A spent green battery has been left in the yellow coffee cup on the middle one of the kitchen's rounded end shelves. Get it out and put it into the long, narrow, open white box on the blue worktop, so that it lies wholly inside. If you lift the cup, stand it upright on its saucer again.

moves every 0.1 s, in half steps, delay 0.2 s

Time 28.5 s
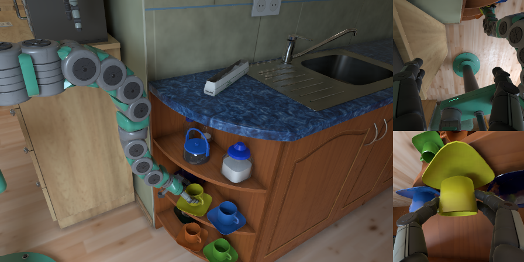C533 R505712459566570527462500592059t500460645i512535646m488538646e455599441 L409552479500600500544500410126t500575645i512426647m488426647e354467452

R444484477
R461488484500500500500
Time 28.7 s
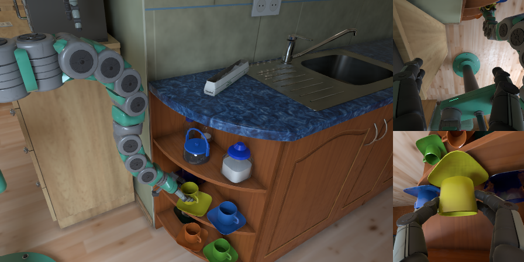C533 R499709457566570527462500592059t500460645i512535646m488538646e452596442 L409552479500600500544500410126t500575645i512426647m488426647e354467452

R481492492
hold
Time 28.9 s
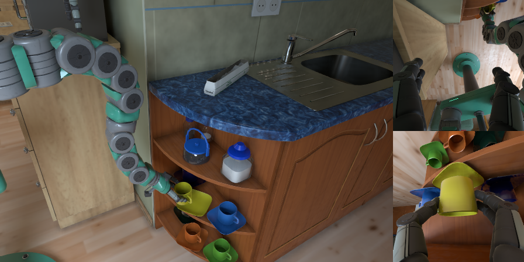C533 R493708455565571527462500592059t500460645i512535646m488538646e450595443 L409552479500600500544500410126t500575645i512426647m488426647e354467452

hold
hold
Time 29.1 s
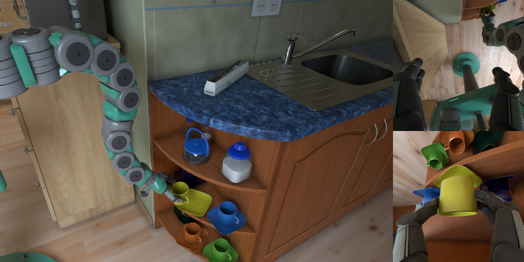C533 R491707454565570527462500592059t500460645i512535646m488538646e449595443 L409552479500600500544500410126t500575645i512426647m488426647e354467452

R482484488
R462466475500498500500
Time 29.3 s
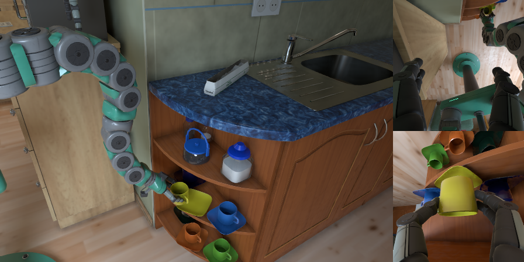C533 R491707454565571527462500592059t500460645i512535646m488538646e449595443 L409552479500600500544500410126t500575645i512426647m488426647e354467452

R442448461
R436436455502500501500
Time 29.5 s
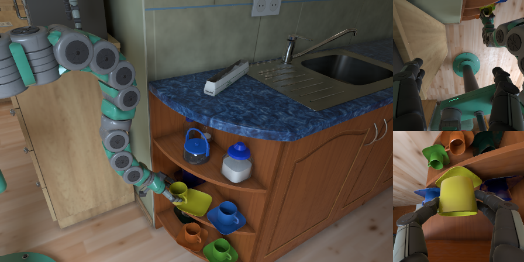C533 R488704452565571528461500592059t500460645i512535646m488538646e447592443 L409552479500600500544500410126t500575645i512426647m488426647e354467452

R439418458506510507500
R451408470511518512500e493402475
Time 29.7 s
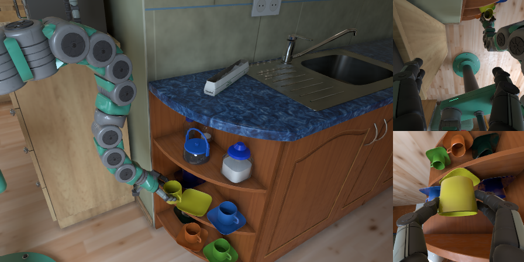C533 R481698447565571528461499592059t500460645i512535646m488538646e445587442 L409552479500600500544500410126t500575645i512426647m488426647e354467452

R467410484515526517500e508394467
R484418496517530518500e516394461
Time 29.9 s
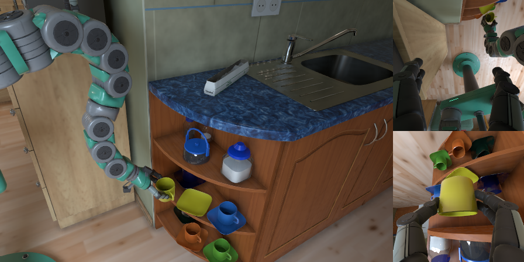C533 R476688443564572527466494594059t500460645i512535646m488538646e443577439 L409552479500600500544500410126t500575645i512426647m488426647e354467452

R493422504518532520500e518396458
R498424507518532520500
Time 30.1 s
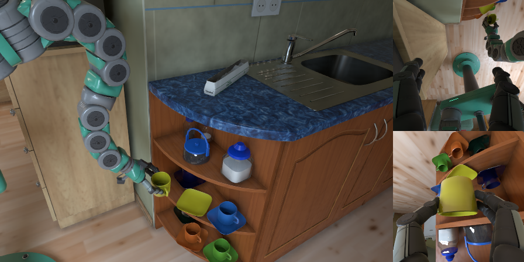C533 R473680442561575525477487596059t500460645i512535646m488538646e445567435 L409552479500600500544500410126t500575645i512426647m488426647e354467452

R500424508518530520500
R502422508518530520500
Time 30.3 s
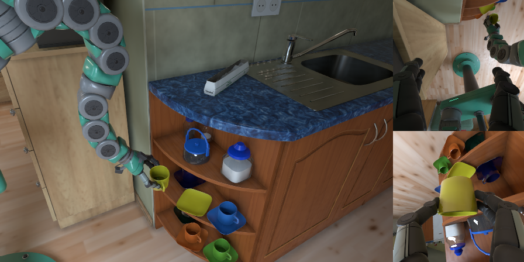C533 R473672443559578523489480597059t500460645i512535646m488538646e446557431 L409552479500600500544500410126t500575645i512426647m488426647e354467452

R500426506518532520500
R502424506518532520500
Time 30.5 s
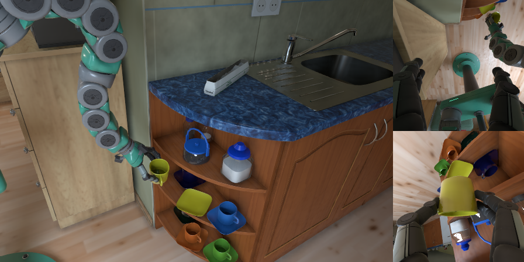C533 R472665443555580521501474596059t500460645i512535646m488538646e447547427 L409552479500600500544500410126t500575645i512426647m488426647e354467452

R501422504518530520500e500412444
R502416506520530522500
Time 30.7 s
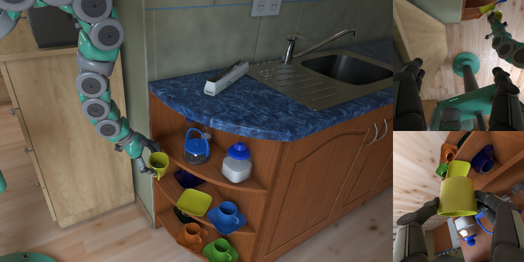C533 R472659444553582520511470595059t500460645i512535646m488538646e447542424 L409552479500600500544500410126t500575645i512426647m488426647e354467452

R502410506520530522500
R500402506520528522500
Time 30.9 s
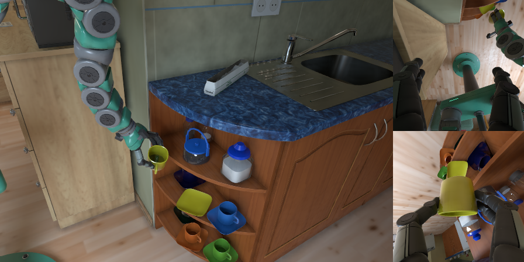C533 R472649444548585520526464590059t500460645i512535646m488538646e446528416 L409552479500600500544500410126t500575645i512426647m488426647e354467452

R500392506521524524500
R502386506521522524500
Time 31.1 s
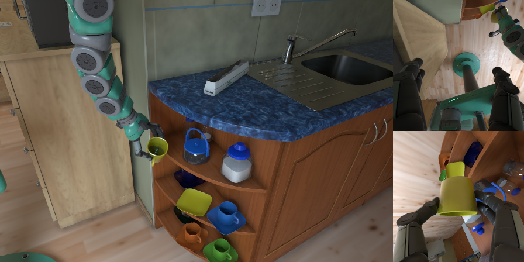C533 R471642445545587521535461585059t500460645i512535646m488538646e445523414 L409552479500600500544500410126t500575645i512426647m488426647e354467452

R502380508521516524500
R500382506520512522500
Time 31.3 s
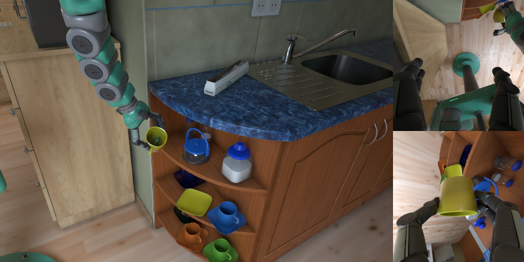C533 R471628445538589525547458578059t500460645i512535646m488538646e439506409 L409552479500600500544500410126t500575645i512426647m488426647e354467452

R501380504520508520500
R502380506520506520500
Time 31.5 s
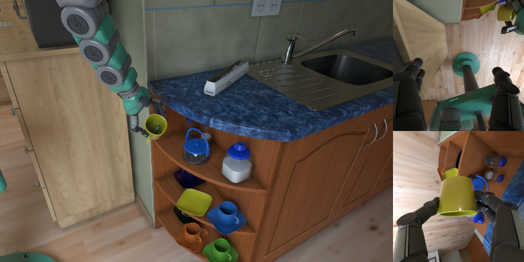C533 R471619446534590528552457574059t500460645i512535646m488538646e435501408 L409552479500600500544500410126t500575645i512426647m488426647e354467452

R504380509520504520500e448428476
R510382514520502520500e461438479
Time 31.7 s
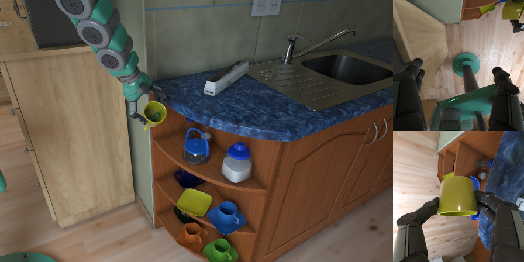C533 R470607447529590533557456569059t500460645i512535646m488538646e429491404 L409552479500600500544500410126t500575645i512426647m488426647e354467452

R520388528522498521500e491454480
R534398543524494521500e525468479
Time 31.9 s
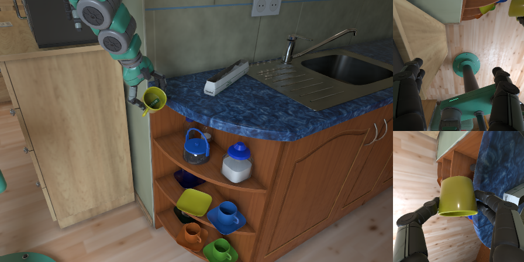C533 R471595448524589539561455565059t500460645i512535646m488538646e423484402 L409552479500600500544500410126t500575645i512426647m488426647e354467452

R553420559525488518500e564490485
R567442573525482516500e595512492
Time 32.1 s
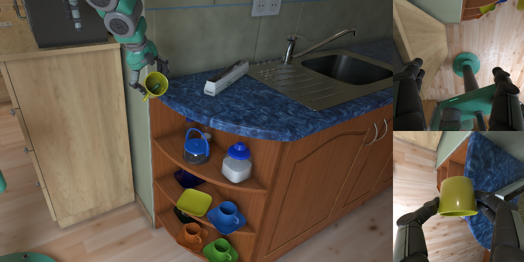C533 R473584451517588545564455563059t500460645i512535646m488538646e421478400 L409552479500600500544500410126t500575645i512426647m488426647e354467452

R577468581524478514500e616534502
R580486584524478512500
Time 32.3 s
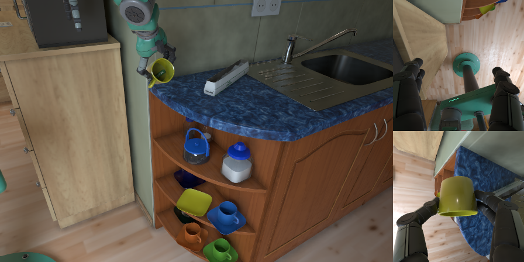C533 R479576460507584554563454562059t500460645i512535646m488538646e431477400 L409552479500600500544500410126t500575645i512426647m488426647e354467452

R580498584523478508500
R577504581520478507500
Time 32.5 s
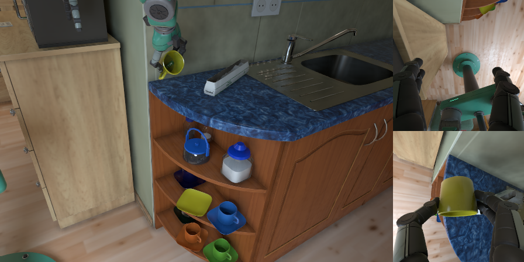C533 R487574469499580560560452564059t500460645i512535646m488538646e442482401 L409552479500600500544500410126t500575645i512426647m488426647e354467452

R574506576520478505500
R571506572518480506500
